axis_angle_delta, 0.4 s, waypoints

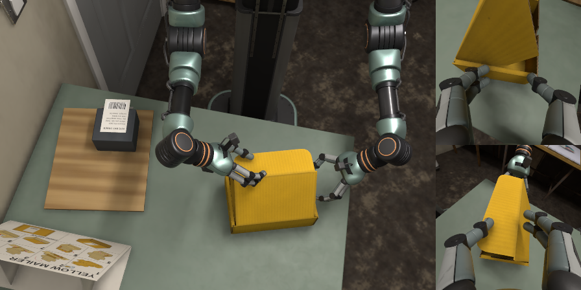R 503 -40 220, -14 79 -60, 90 35 26, 50, tips 0 -34 146, 12 33 147, -12 33 147. L 483 146 87, 13 -68 -72, -96 -28 9, 63, tips 0 41 146, 12 -40 147, -12 -39 147. Base. Camera 971 -113 1278, -44 -2 -90, -6 100 1

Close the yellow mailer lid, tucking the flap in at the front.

right position: -0.7 -0.2 -2.7; rotation: -0.64 -0.19 0.74 0.7; gripper: 5.1; thumb: 0.0 0.0 0.0; index: 0.0 0.0 0.0; middle: 0.0 0.0 0.1
left position: -0.2 -0.1 -0.9; rotation: 0.47 0.88 -0.05 1.1; gripper: 6.5; thumb: 0.0 -0.1 0.0; index: 0.0 -0.7 0.0; middle: 0.0 0.0 0.0
base: 0.0 0.0 0.0
